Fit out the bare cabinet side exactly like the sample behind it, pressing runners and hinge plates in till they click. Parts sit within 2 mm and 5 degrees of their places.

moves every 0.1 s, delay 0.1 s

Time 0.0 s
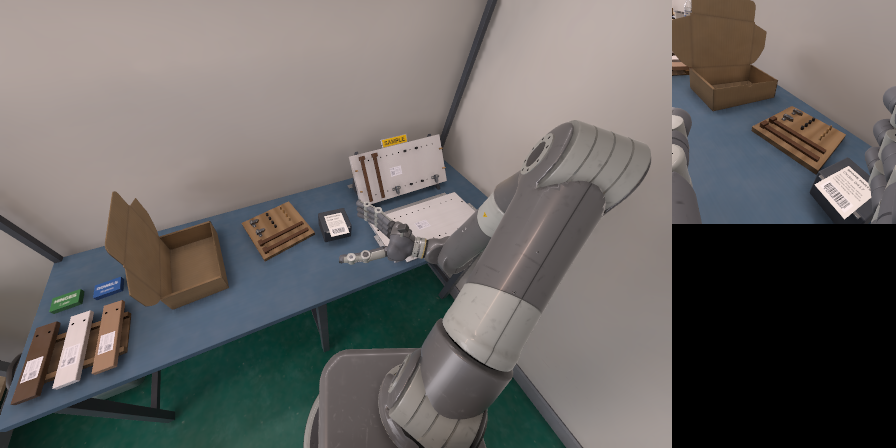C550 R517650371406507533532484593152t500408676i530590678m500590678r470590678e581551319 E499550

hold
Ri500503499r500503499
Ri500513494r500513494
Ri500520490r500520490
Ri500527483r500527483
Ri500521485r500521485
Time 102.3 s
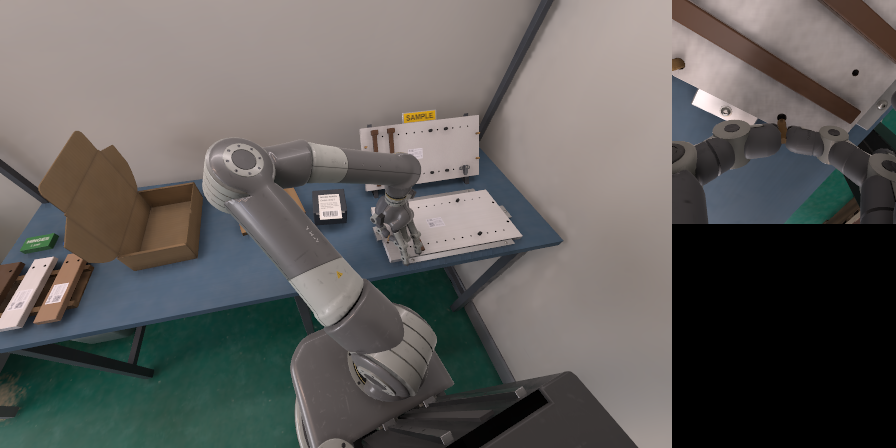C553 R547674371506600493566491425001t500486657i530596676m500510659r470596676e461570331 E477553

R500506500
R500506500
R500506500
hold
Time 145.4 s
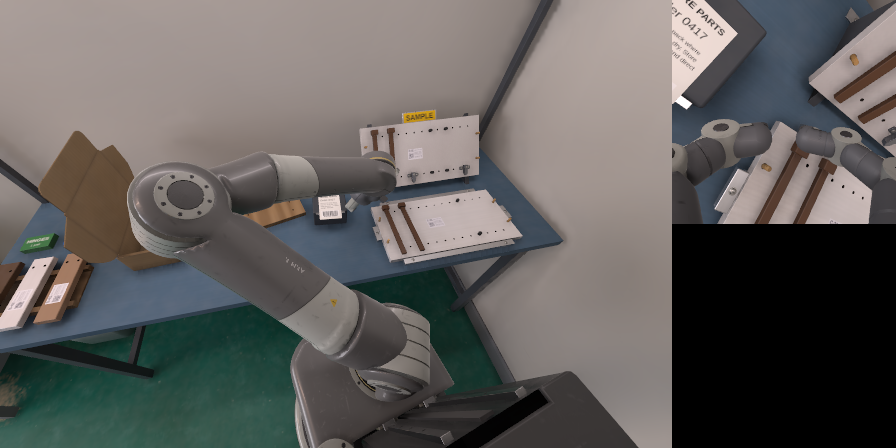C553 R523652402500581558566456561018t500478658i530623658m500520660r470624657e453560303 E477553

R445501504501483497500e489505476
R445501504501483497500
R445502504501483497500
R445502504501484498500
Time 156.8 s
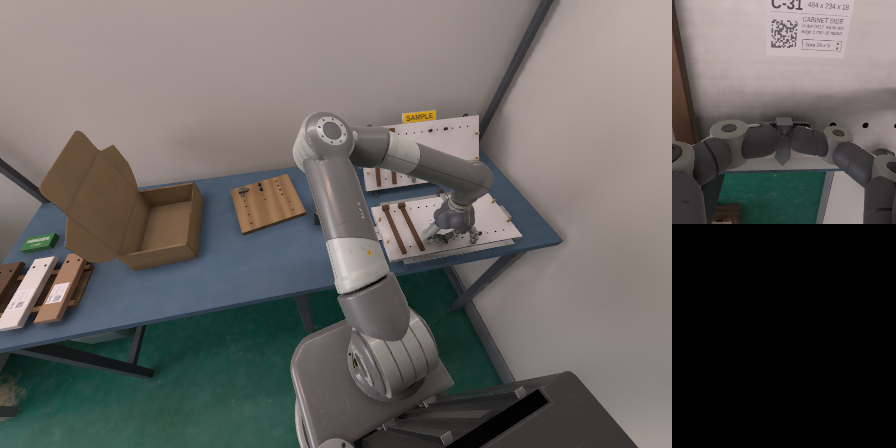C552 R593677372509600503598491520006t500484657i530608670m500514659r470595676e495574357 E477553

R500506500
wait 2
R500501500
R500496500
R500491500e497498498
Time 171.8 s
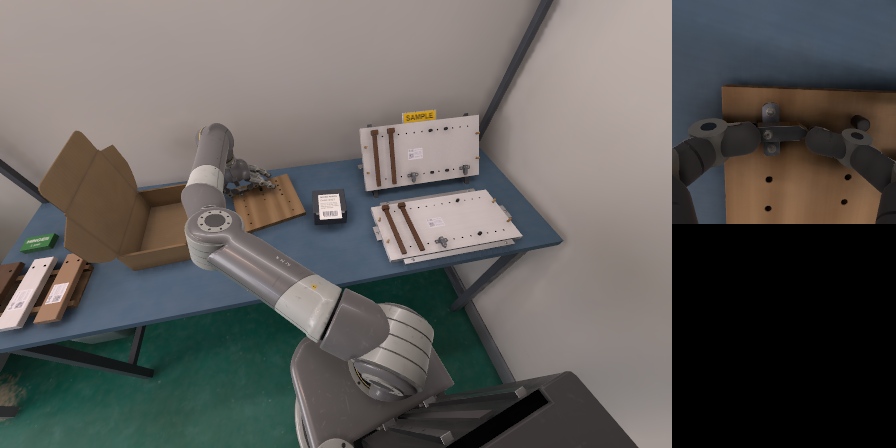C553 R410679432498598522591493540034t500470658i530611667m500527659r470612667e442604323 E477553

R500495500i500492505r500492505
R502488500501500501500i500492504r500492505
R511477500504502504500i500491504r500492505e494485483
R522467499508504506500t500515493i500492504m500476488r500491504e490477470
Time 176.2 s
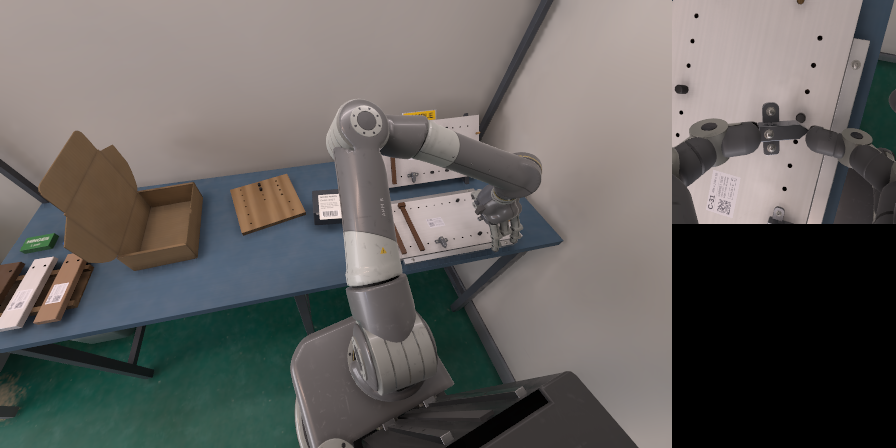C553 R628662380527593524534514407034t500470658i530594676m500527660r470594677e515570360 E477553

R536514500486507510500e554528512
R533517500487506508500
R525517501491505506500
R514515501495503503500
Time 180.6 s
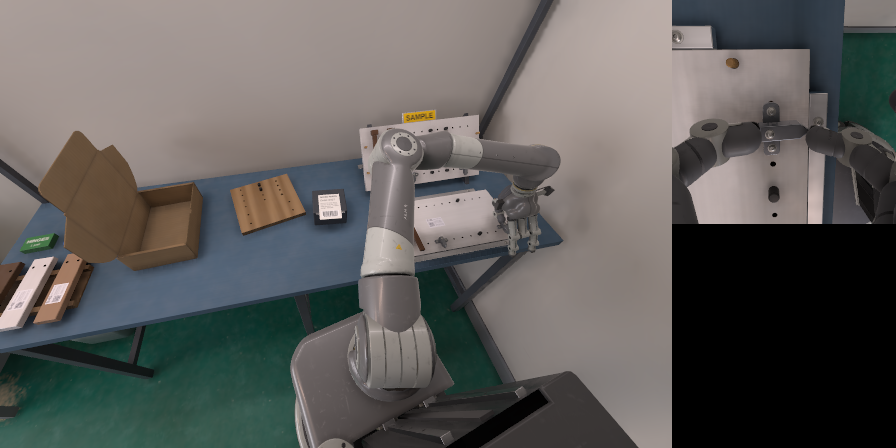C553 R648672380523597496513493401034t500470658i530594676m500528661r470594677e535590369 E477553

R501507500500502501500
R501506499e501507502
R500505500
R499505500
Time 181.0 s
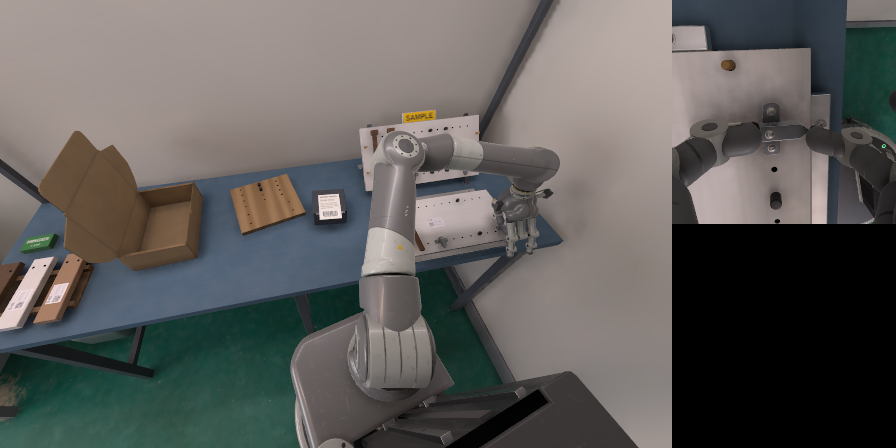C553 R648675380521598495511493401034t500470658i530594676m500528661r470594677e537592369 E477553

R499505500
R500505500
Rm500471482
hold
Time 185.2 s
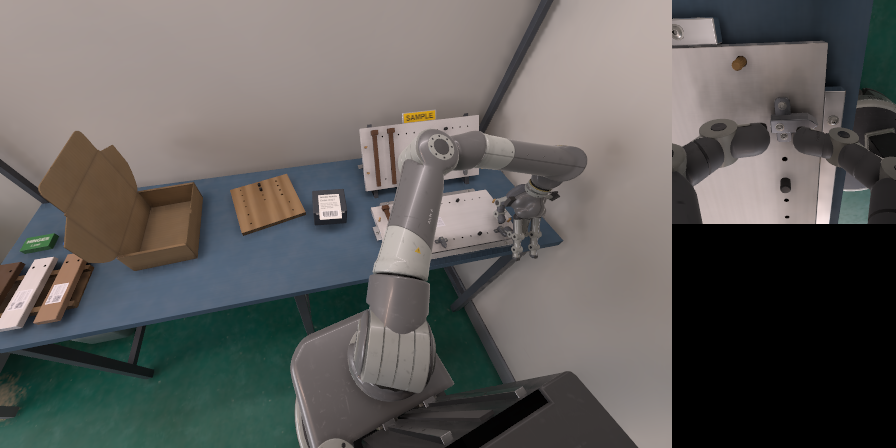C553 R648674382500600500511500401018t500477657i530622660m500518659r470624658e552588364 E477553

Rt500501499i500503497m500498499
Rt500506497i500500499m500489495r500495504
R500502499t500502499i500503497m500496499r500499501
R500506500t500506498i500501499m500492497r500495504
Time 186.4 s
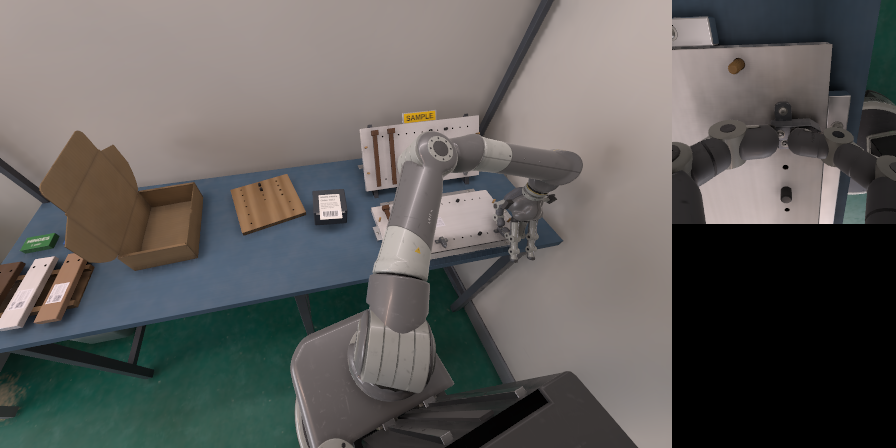C552 R648678383501600500511500401006t500484655i530621660m500513656r470624658e553589365 E477553

Rt500498503i500503498m500503504r500500499
Rt500501502i500499500m500498502r500497502
Rt500504500i500495504m500493499r500494505
R500507499t500505500i500492506m500492498r500494505
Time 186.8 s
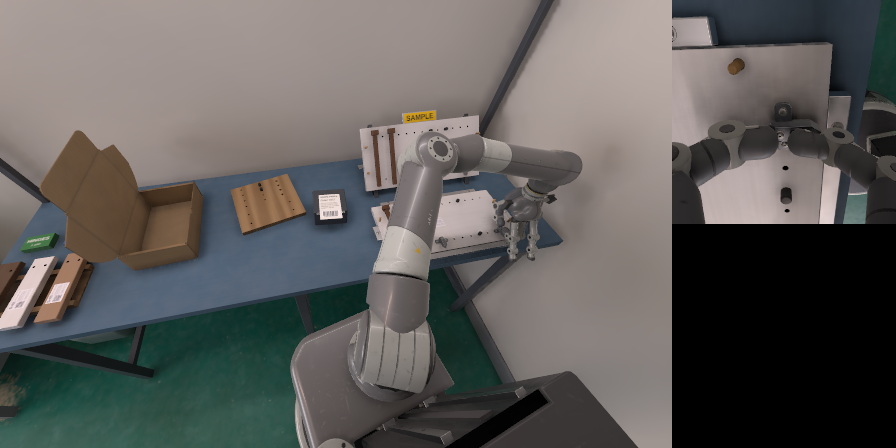C552 R648678383501600500511500401006t500484654i530621660m500513655r470618663e553589366 E477553

R499494499500500500500i500492506r500494504e498497500
R493482498503499498500t500503501i500496503m500498500r500499501e485487500
R481474498508496494500t500497502i500503498m500504503r500505496
R471476500510493491500t500492503i500509493m500511505r500510492
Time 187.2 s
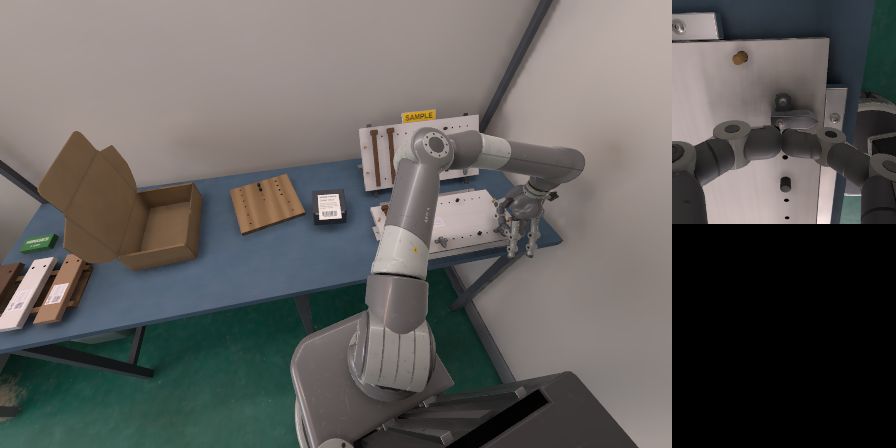C553 R645673382503600504513504401000t500487655i530614665m500508655r470613667e549587365 E477553

R468482500511492489500t500491503i500510492m500512505
R467487500512492488500m500509503r500508493
R467488498512492488500e448477488
R464489499510492488500e450480485
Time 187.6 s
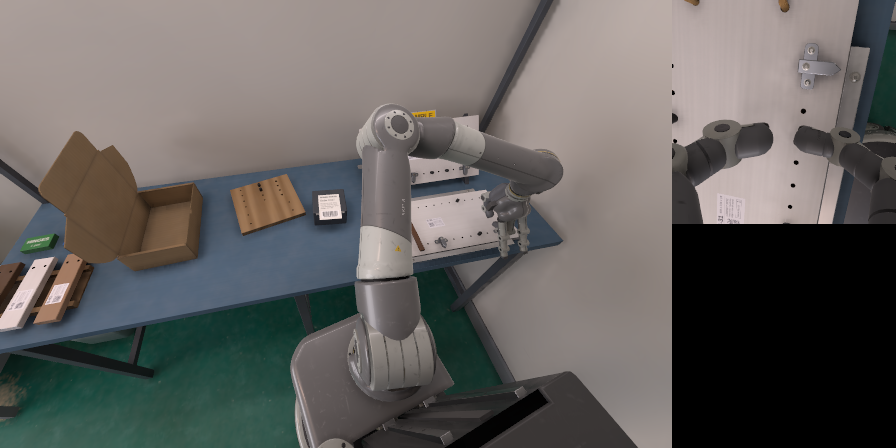C553 R632665383518596523527518405017t500479657i530624657m500519660r470623659e527573362 E477553

R461491501509491488500r500501499e450480481
R456491504508489489500e451482478
R451492506507487490500e451485476
R449493508505486492500e453488475
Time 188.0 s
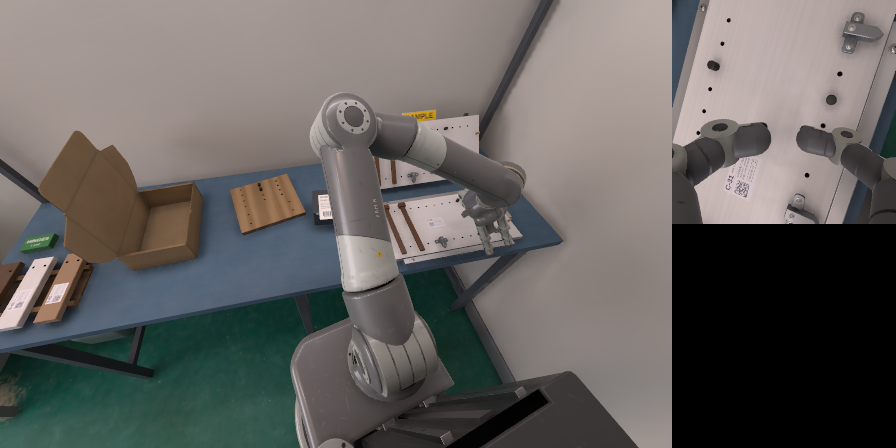C553 R614660384529587540545524414019t500478658i530625657m500520660r470624657e505564354 E477553

R448494510503486493500
R448495511502486494500
R449496512501485495500
R449497514500484497500
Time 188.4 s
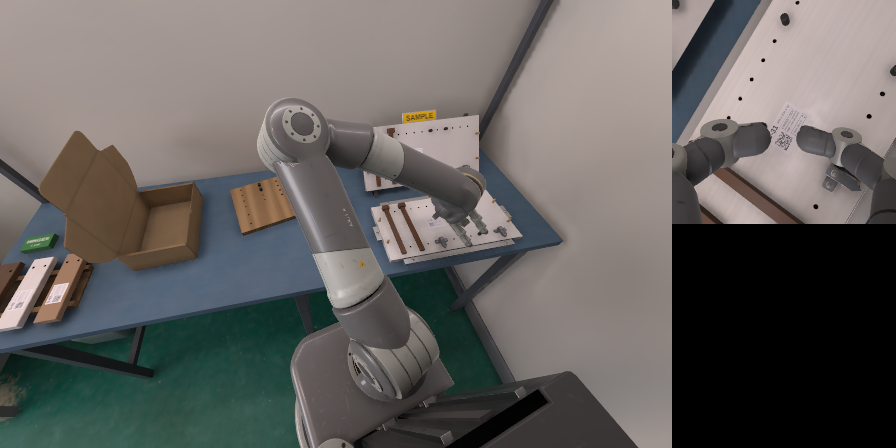C553 R591658389529581550565522427019t500477658i530625657m500520660r470625657e484560342 E477553

R449497515499484497500
R449498514499484497500
R449498514499484498500
R450498514499484498500
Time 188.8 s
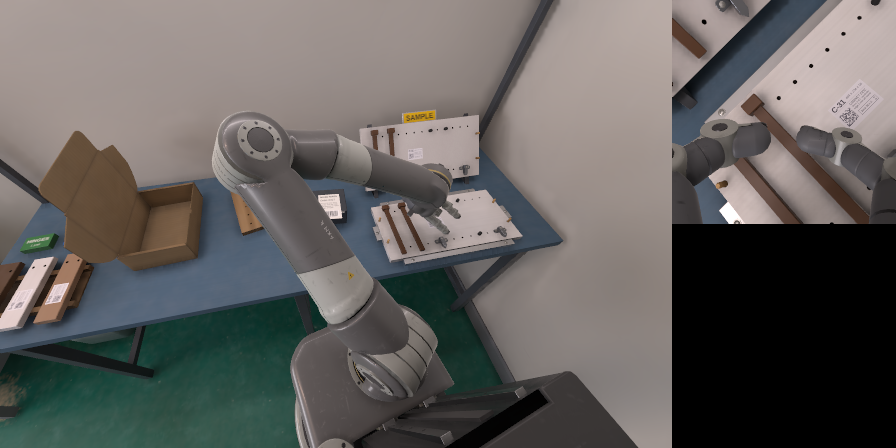C553 R568657395520581555582517445019t500477658i530625657m500520660r470625657e471558329 E477553

R449498514499484497500
R448498513500484497500
R448499512500484497500
R449499512500484497500
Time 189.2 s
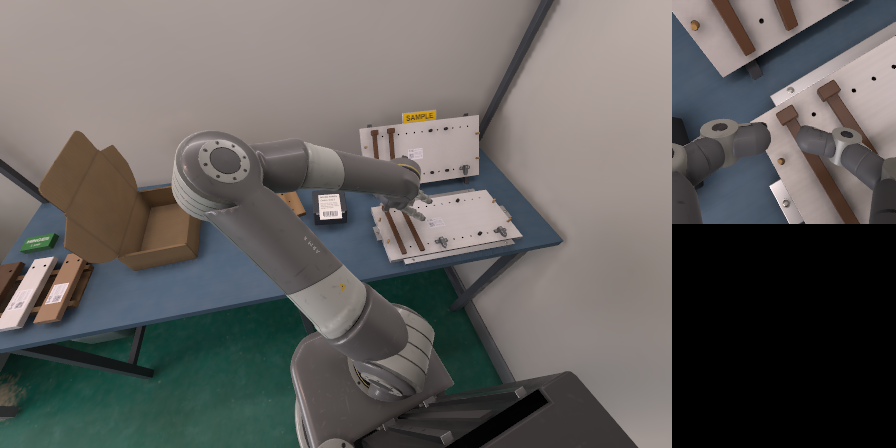C553 R545656401511581558593512467019t500477658i530625657m500520660r470625657e461558317 E477553

R449499513500484497500
R448499512501484497500e485506478
R448499511501484496500
R448499511501485496500
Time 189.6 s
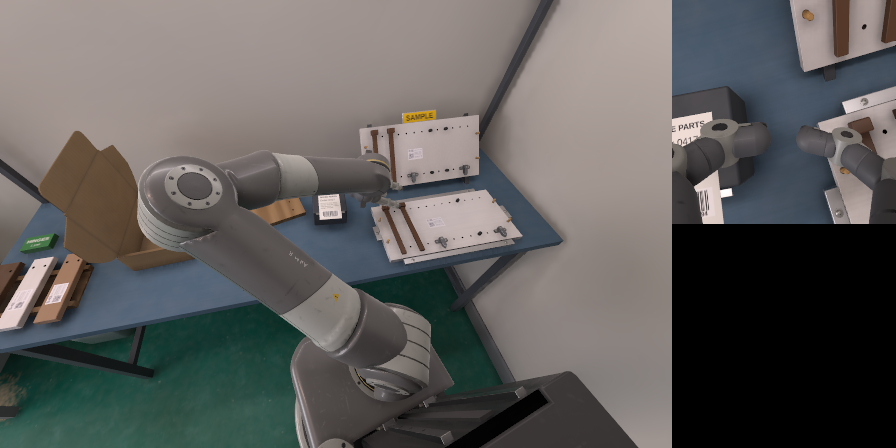C553 R522655406501580560599506490019t500477658i530625657m500520660r470625657e454560306 E477553

R448500511501485496500
R448500510502484496500
R448500510502484496500
R448500510501485496500
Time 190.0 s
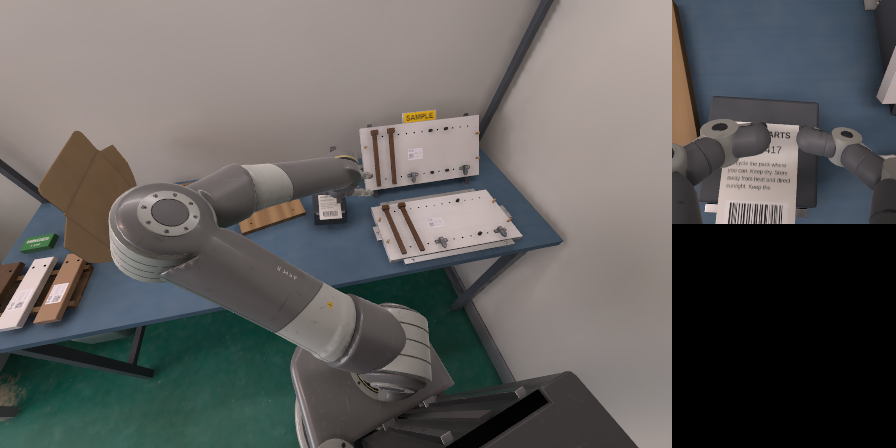C553 R498655411492579561599499514019t500477658i530625657m500520660r470625657e449563297 E477553

R449502510500485495500
R448502511500485494500
R448503512499486493500
R448504514497486493500e492513501
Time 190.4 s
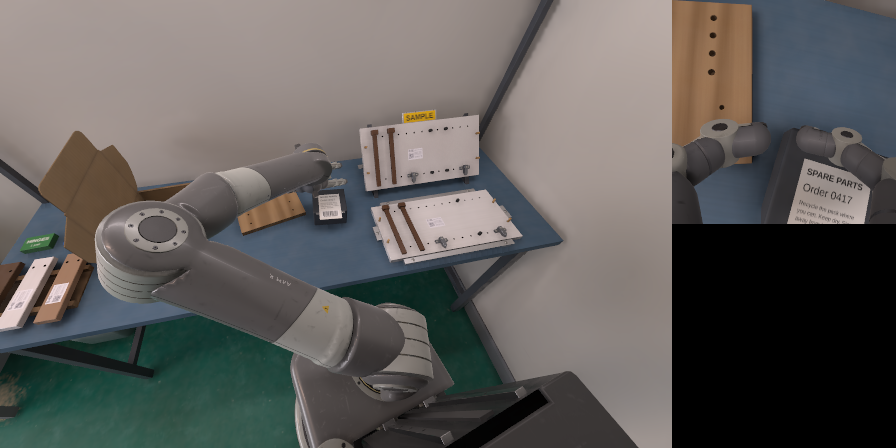C553 R475656416486580558593490536019t500477658i530625657m500520660r470625657e445566292 E477553

R449505515495486492500e493514507
R452506515493487491500e494516513
R456506515491489490500
R460508516489490490500
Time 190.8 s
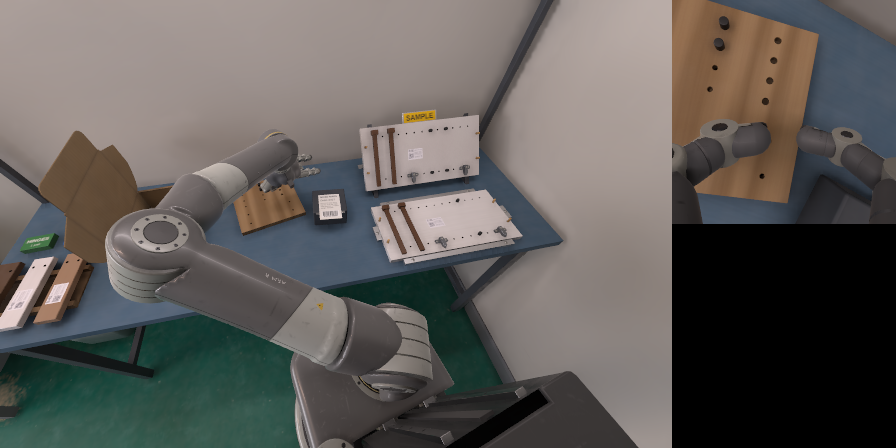C553 R452658423487587547582482555019t500477658i530625657m500520660r470625657e442573295 E477553

R466509516487491490500
R471510515487493490500
R473510514487494491500
R474511513488494492500
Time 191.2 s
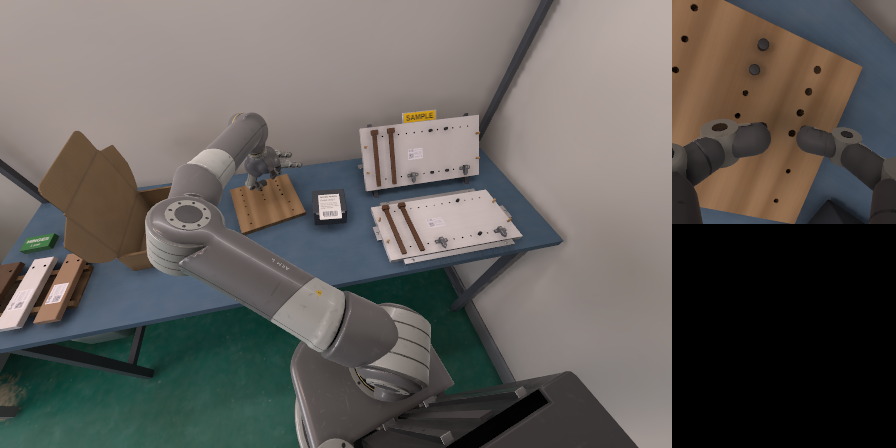C553 R438663429497596528571482568019t500477658i530625657m500520660r470625657e442581309 E477553

R477513512489494493500
R480514511490495494500
R486514508493496496500
R491514505496497498500
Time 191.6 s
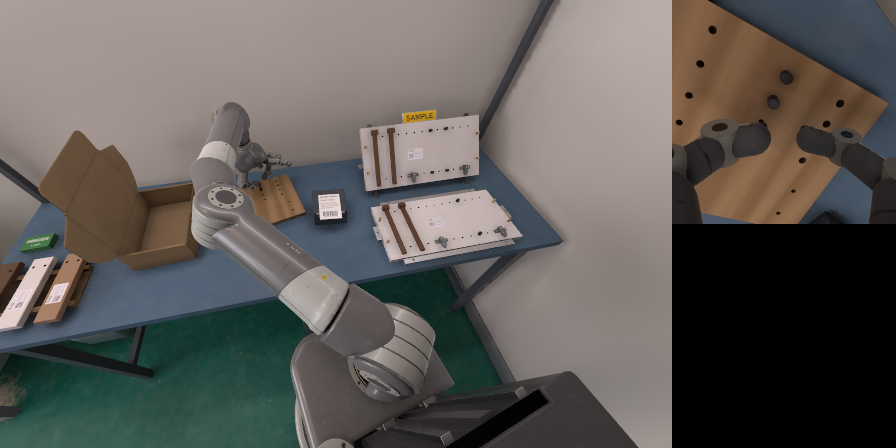C553 R429669433507599512564486575019t500477658i530625657m500520660r470625657e448592328 E477553

R495508501
R498503500
hold
hold
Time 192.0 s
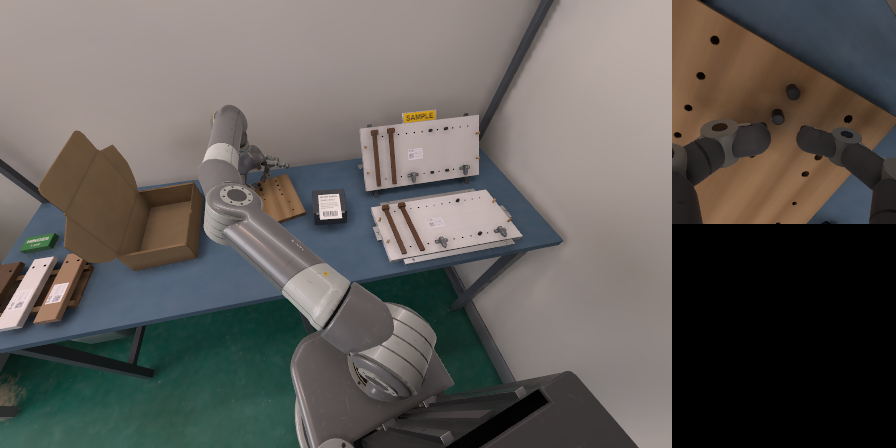C553 R427672434508599510563487577019t500477658i530625657m500520660r470625657e450597333 E477553

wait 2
R499504500499499500500
R499508499
R500512500
R499513499
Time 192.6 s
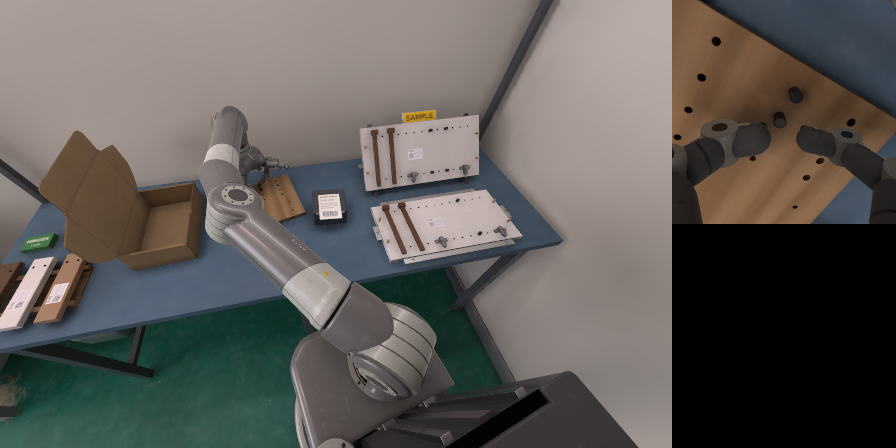C553 R427674434508599509562488578019t500477658i530625657m500520660r470625657e450598333 E477553

R500512500
R500509500e497509500
R501504500e498505500
hold
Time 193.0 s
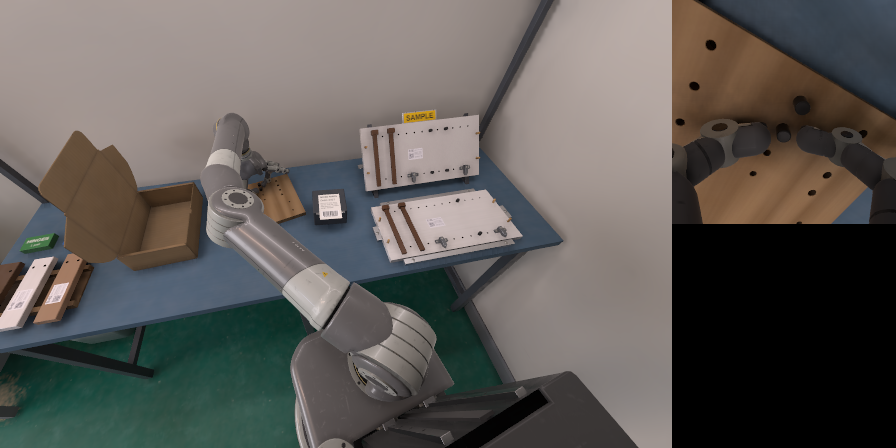C553 R427679434508599509562488578019t500477658i530625657m500520660r470625657e450601333 E477553

hold
Rt500504501m500496500
Rt500505500m500495500
Rm500495500
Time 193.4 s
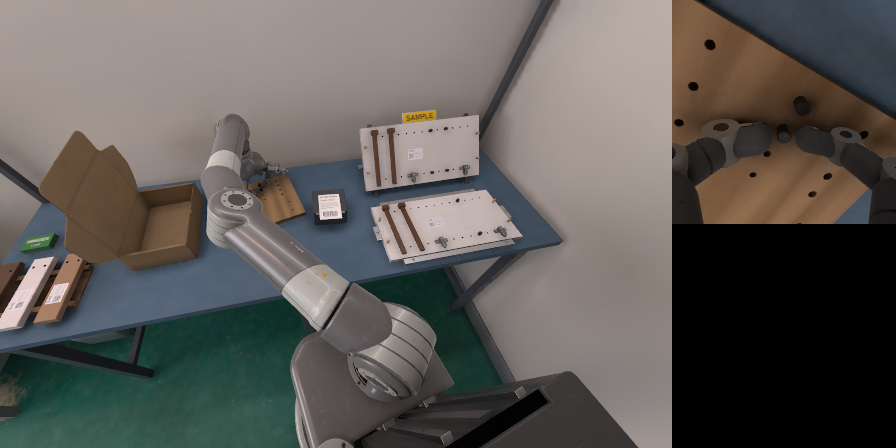C553 R427679434508599509562488578016t500479658i530625657m500518660r470625657e450601333 E477553

Rt500504500m500495500
Rt500503500m500495500
Rt500498500m500499499
Rt500502498i500498502m500493496r500497503
Rt500507495i500495505m500487491r500493506
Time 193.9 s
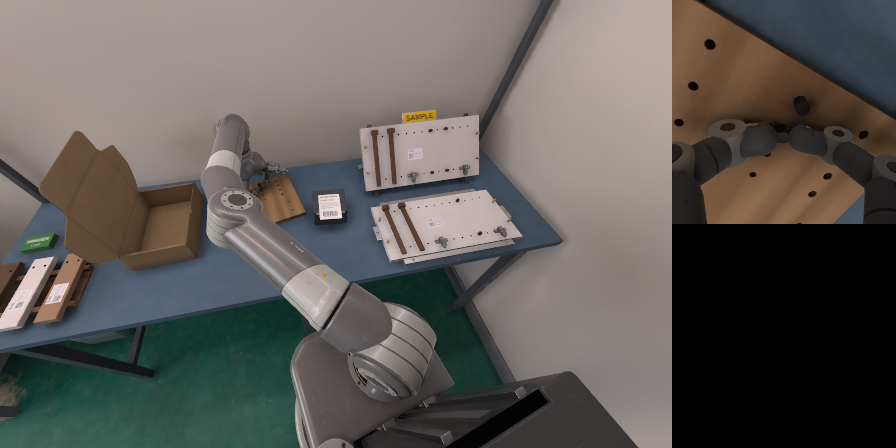C553 R427679434508599509562488578008t500483658i530625657m500514661r470625657e450601333 E477553

Rt500511494i500492507m500483490r500493506
Ri500492507m500485491r500492506
R500500500t500511495i500492506m500484492r500492506
Ri500492506r500492506
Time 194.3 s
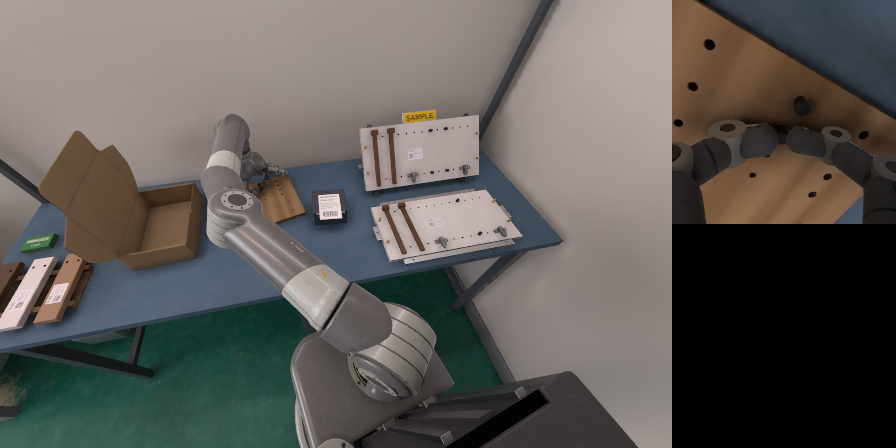C553 R427679434508599509562488578005t500483657i530618663m500512659r470617663e450601333 E477553

Ri500493505m500483491r500492505
R500499500i500493504r500492505
R500494500i500496502r500492505
R502487499501500501500t500511494i500496502r500492504
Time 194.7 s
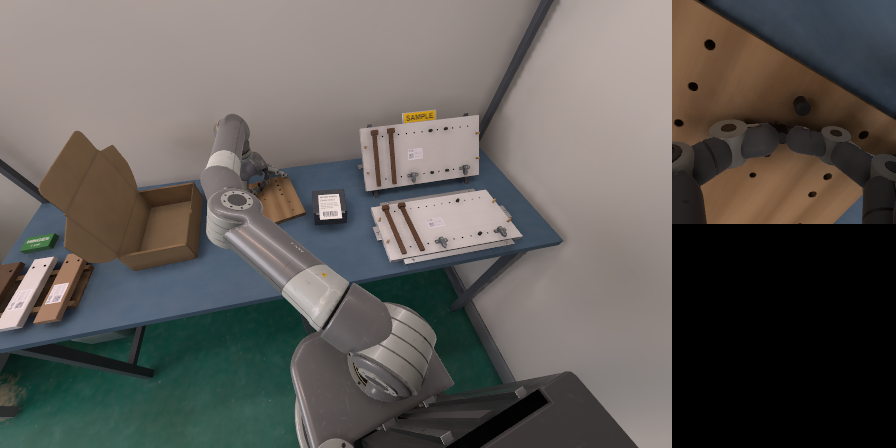C553 R427679434508599509562488578005t500484657i530608670m500512659r470607670e450601333 E477553

R509481497504501503500i500494503
R516478494508502505500
R521479492510503506500i500494503r500495502
R525482492511503506500i500494503e489473462
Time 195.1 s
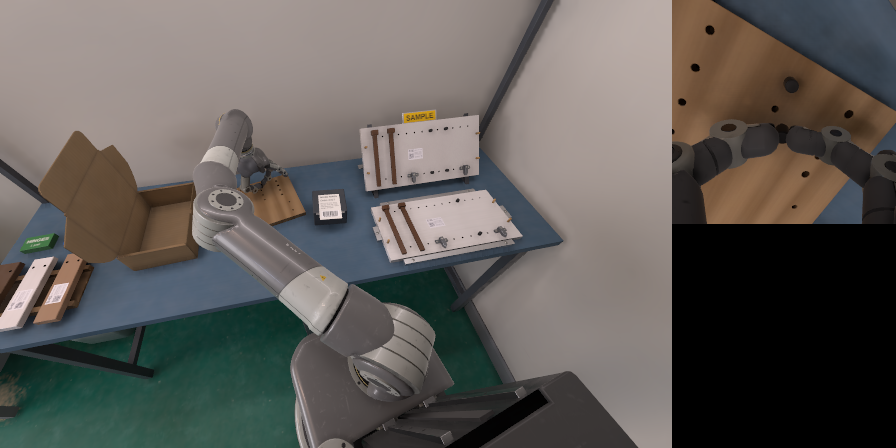C553 R430672433503599515564486576005t500484657i530602673m500512659r470599674e447593325 E477553

R528484491512503507500e491475463
R531485490513503508500
R534485489514504509500
R539486489514505510500
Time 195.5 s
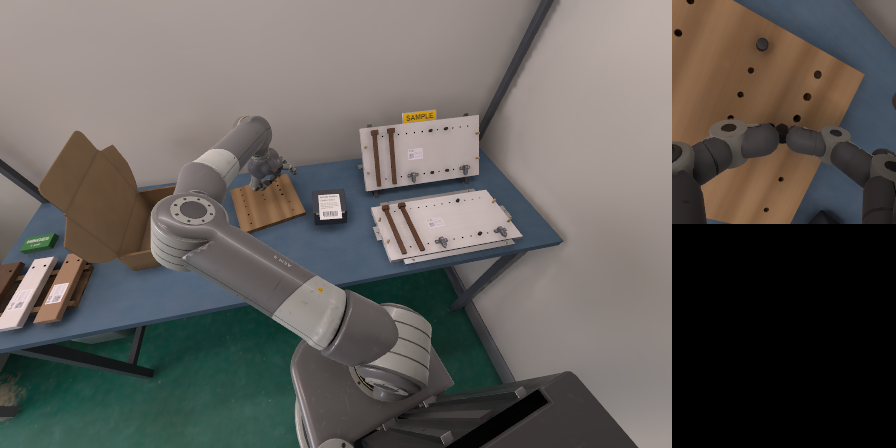C553 R442664429493594533569480570005t500484657i530596676m500512659r470595676e443580309 E477553

R543487488514505510500e510469477
R549489489512507508500e511473484
R551491491509508507500e512478493
R551493493507508506500e512483500
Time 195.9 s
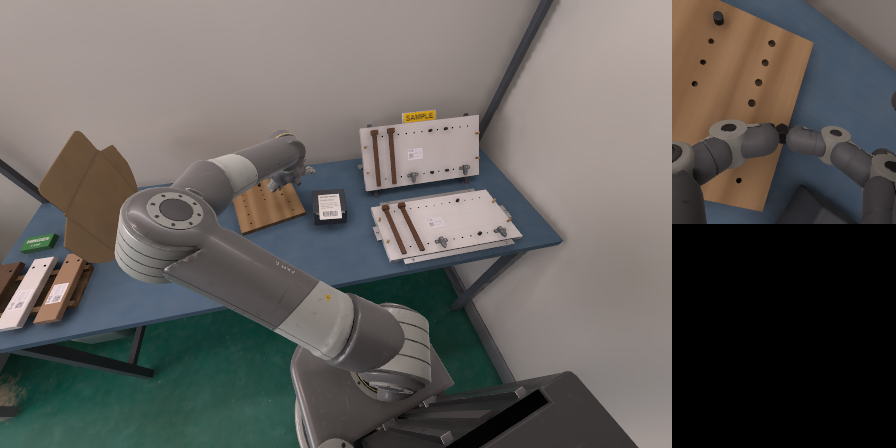C553 R461658425483583553577478560005t500484657i530596676m500512659r470595676e447566299 E477553

R553495495505508504500e511488505
R552497496502509503500e510492510
R552499497500509502500e509494514
R552500497499509501500
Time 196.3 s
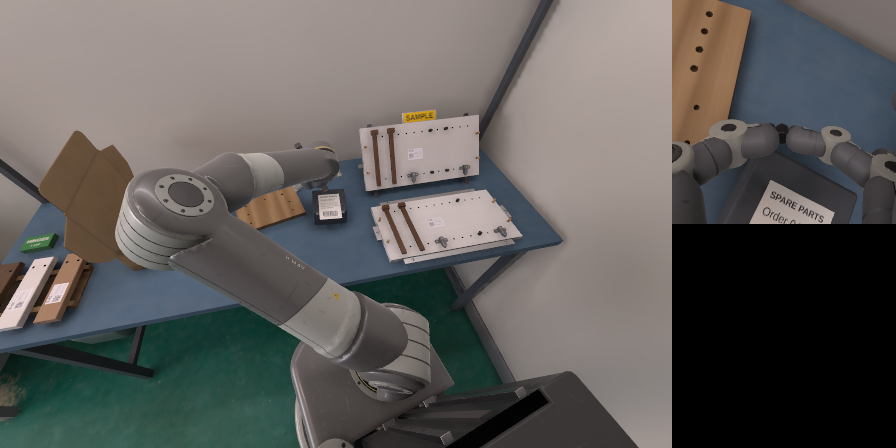C553 R484656422484577561585479548005t500484657i530596676m500512659r470595676e452559301 E477553

R551501497499510501500
R551501497499510501500
R552501497499510500500
R552501497499510500500
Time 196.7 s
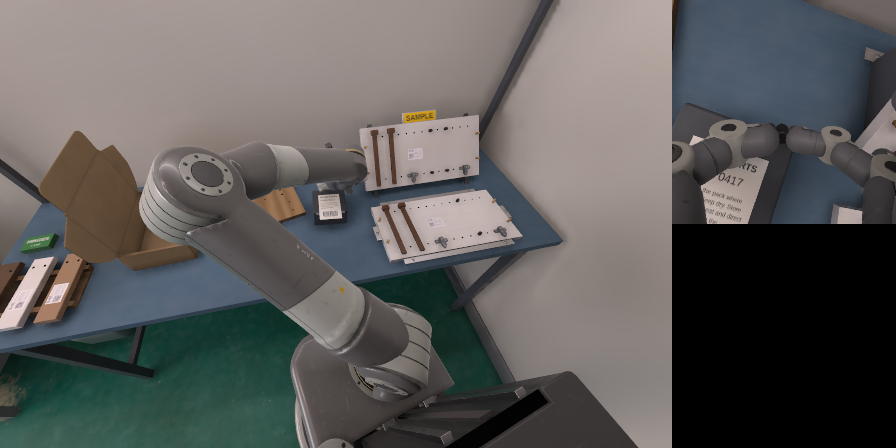C553 R507656421492578562592482535005t500484657i530596676m500512659r470595676e457557309 E477553

R552501496499510500500
R552501495500510499500
R551502495500509499500
R550502495499509499500e512505524
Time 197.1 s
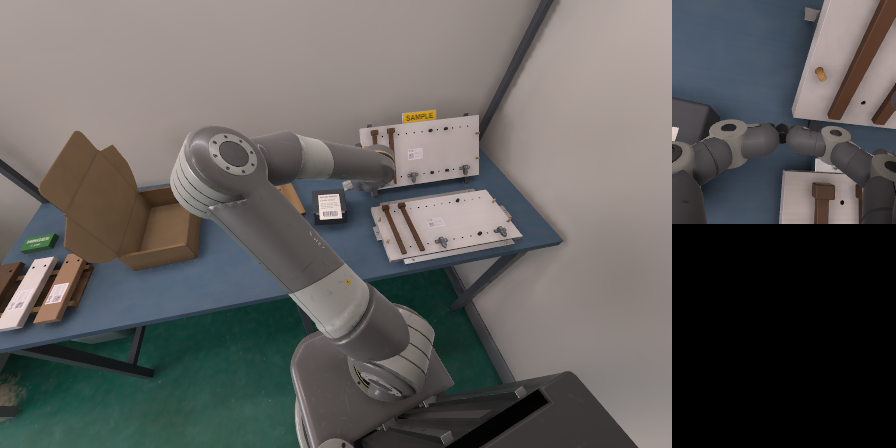C553 R530656419501578562596482521005t500484657i530596676m500512659r470595676e463557318 E477553

R551503495499510500500
R551503495498510500500
R552504495496510500500
R551505496493509500500
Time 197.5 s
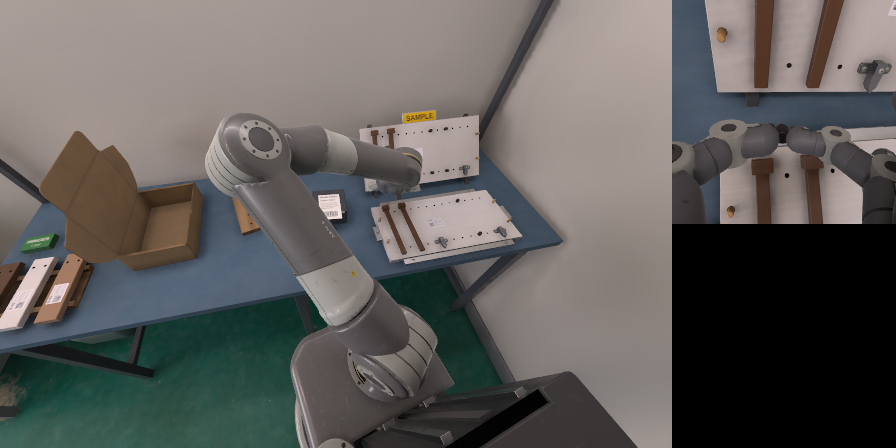C553 R553658416510579560598482507005t500484657i530596676m500512659r470595676e471558329 E477553

R550506497490509501500
R549507499488509502500e528514532
R547508500486508503500e529520534
R542508501484507503500
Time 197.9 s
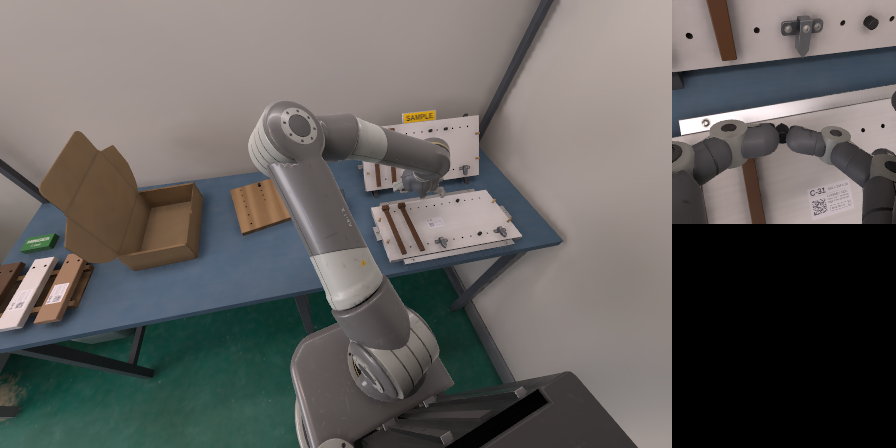C553 R575661415515587546599485496005t500484657i530596676m500512659r470595676e483562343 E477553

R537508501483506503500
R534510501483506502500
R532512502483506502500
R530515502484505502500
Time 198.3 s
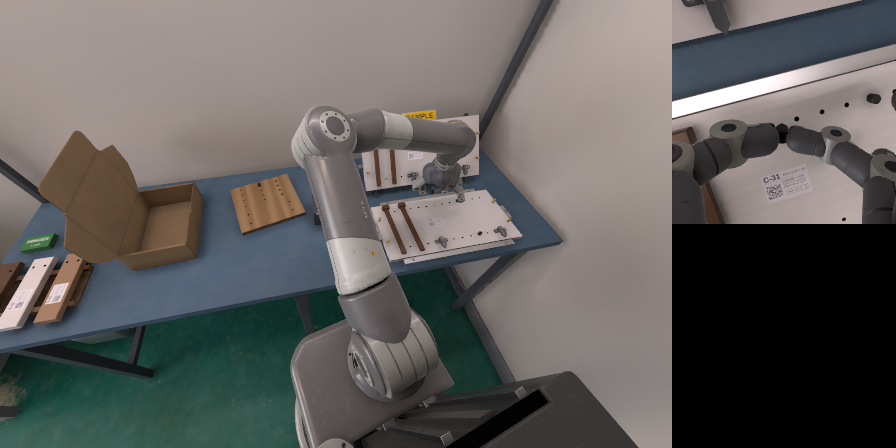C553 R592665415514597521599488490005t500484657i530596676m500512659r470595676e498571357 E477553

R527517501486504502500
R518516500490503501500
R509513500495502500500
R502507500
